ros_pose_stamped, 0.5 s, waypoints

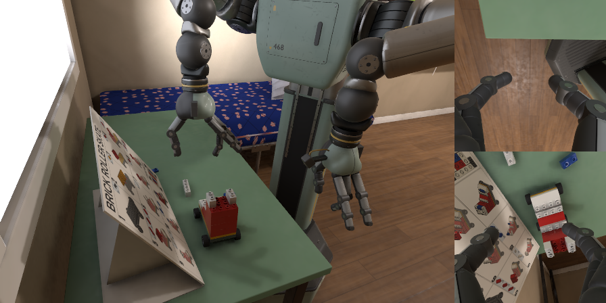R 506 -50 191, 9 11 -99, -66 75 3, 77, tips 0 -48 145, 23 102 129, 0 47 147, -23 103 129. L 379 251 131, -1 0 -100, -56 -83 0, 44, tips 0 32 145, 23 -103 129, 0 -30 147, -23 -103 129. Base. Camera 927 355 530, -70 -51 -50, -62 79 5
right_pose: {position: {x: 0.5064, y: -0.0499, z: 0.1908}, orientation: {x: -0.349, y: 0.934, z: 0.038, w: 0.062}}
right_gripper: {position: 0.0770}
right_thumb: {thumb_x: 0.0000, thumb_y: -0.0481, thumb_z: 0.1450}
right_index: {index_x: 0.0230, index_y: 0.1023, index_z: 0.1294}
right_middle: {middle_x: 0.0000, middle_y: 0.0466, middle_z: 0.1468}
right_ring: {ring_x: -0.0230, ring_y: 0.1027, ring_z: 0.1291}
left_pose: {position: {x: 0.3793, y: 0.2515, z: 0.1306}, orientation: {x: 0.956, y: -0.293, z: -0.003, w: 0.001}}
left_gripper: {position: 0.0441}
left_thumb: {thumb_x: 0.0000, thumb_y: 0.0318, thumb_z: 0.1447}
left_index: {index_x: 0.0230, index_y: -0.1026, index_z: 0.1290}
left_middle: {middle_x: 0.0000, middle_y: -0.0300, middle_z: 0.1466}
left_ring: {ring_x: -0.0230, ring_y: -0.1025, ring_z: 0.1290}
base: {forward: 0.0000, left: 0.0000, turn_left: 0.000}

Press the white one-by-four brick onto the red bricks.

right_pose: {position: {x: 0.4811, y: -0.1069, z: 0.1876}, orientation: {x: -0.603, y: 0.796, z: 0.040, w: 0.029}}
right_gripper: {position: 0.0774}
right_thumb: {thumb_x: 0.0000, thumb_y: -0.0478, thumb_z: 0.1449}
right_index: {index_x: 0.0230, index_y: 0.1016, index_z: 0.1301}
right_middle: {middle_x: 0.0000, middle_y: 0.0469, middle_z: 0.1468}
right_ring: {ring_x: -0.0230, ring_y: 0.1028, ring_z: 0.1293}
left_pose: {position: {x: 0.3793, y: 0.2514, z: 0.1305}, orientation: {x: 0.956, y: -0.293, z: -0.003, w: 0.001}}
left_gripper: {position: 0.0435}
left_thumb: {thumb_x: 0.0000, thumb_y: 0.0320, thumb_z: 0.1451}
left_index: {index_x: 0.0230, index_y: -0.1026, index_z: 0.1289}
left_middle: {middle_x: 0.0000, middle_y: -0.0307, middle_z: 0.1460}
left_ring: {ring_x: -0.0230, ring_y: -0.1020, ring_z: 0.1296}
